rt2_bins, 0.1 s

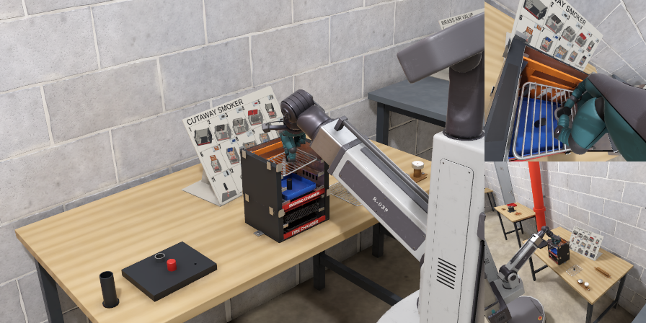R 618 0 210, -2 -6 -100, 87 -50 1, 0, tips 17 34 104, 19 60 104, 7 32 70, -8 29 64, -17 31 57. Base. Camera -634 1067 959, 74 -53 -41, -60 -80 -6

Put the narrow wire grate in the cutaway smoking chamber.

0 128 128 126 128 128 128 255 128 128 128 128 128 128 128 128 128 128 128 128 128 128 128 128 128 128
